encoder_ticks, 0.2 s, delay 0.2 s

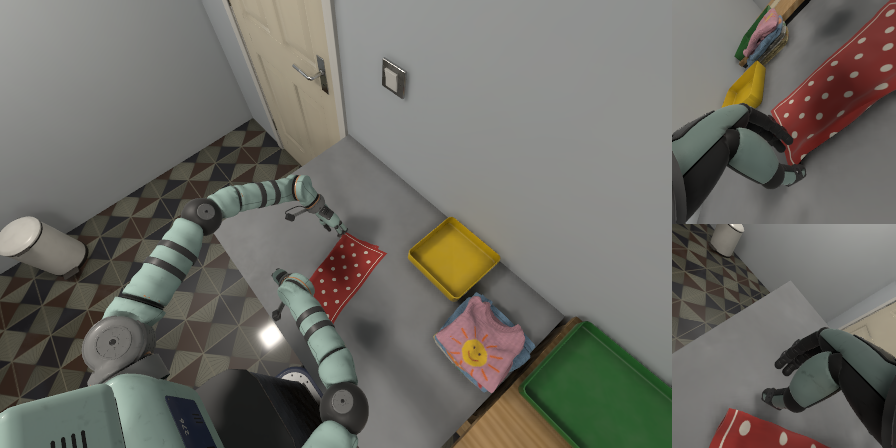R joints 87 -4 -86 62 98 -43 0, 375 264 51, 0 3 -100, -1 100 3, 27, tips 12 20 104, 18 59 106, 4 59 105. L joints 82 55 -108 51 -29 58 73, 602 311 53, 2 -5 -100, -39 92 -5, 27, tips 12 -19 104, 18 -59 105, 3 -59 105. Torso joints 253. Base. Camera 394 -127 983, 22 43 -88, 78 -61 -11
3034,2008,1075,2755,3168,1556,2052,27,12,20,104,18,59,106,4,59,105,2981,2678,818,2624,1713,2706,2878,27,12,-19,104,18,-59,105,3,-59,105,253,0,0,2048

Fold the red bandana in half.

3055,2097,1039,2877,3071,1588,2223,27,12,20,104,18,60,105,4,60,105,2998,2722,809,2706,1726,2629,2952,27,12,-19,104,18,-59,105,3,-60,105,254,0,0,2048
